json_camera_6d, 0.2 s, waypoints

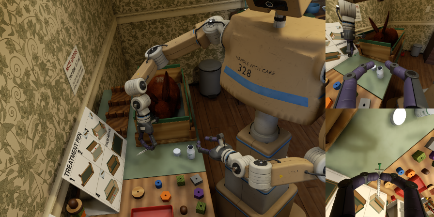R -65 192 1225, 13 93 34, 69 16 -71, 1, tips 0 -10 130, 0 7 131. L 170 135 1092, -45 -26 85, 86 -39 33, 24, tips 0 20 146, 0 -20 146. Base. Camera 984, -12 -78 -61
{"right": {"position": [-0.065, 0.192, 1.225], "rotation": [0.716, -0.326, 0.617, 0.686, 0.164, -0.709], "gripper": 0.001, "thumb": [0.000, -0.010, 0.130], "index": [0.000, 0.007, 0.131]}, "left": {"position": [0.170, 0.135, 1.092], "rotation": [-0.245, -0.883, -0.400, 0.858, -0.390, 0.335], "gripper": 0.024, "thumb": [0.000, 0.020, 0.146], "index": [0.000, -0.020, 0.146]}, "base": [0.000, 0.000, 0.000]}

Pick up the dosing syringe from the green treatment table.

{"right": {"position": [-0.026, 0.160, 1.196], "rotation": [0.918, -0.142, 0.371, 0.387, 0.104, -0.916], "gripper": 0.000, "thumb": [0.000, -0.003, 0.125], "index": [0.000, -0.004, 0.123]}, "left": {"position": [0.170, 0.135, 1.092], "rotation": [-0.245, -0.883, -0.400, 0.858, -0.390, 0.336], "gripper": 0.024, "thumb": [0.000, 0.021, 0.146], "index": [0.000, -0.020, 0.147]}, "base": [0.000, 0.000, 0.000]}
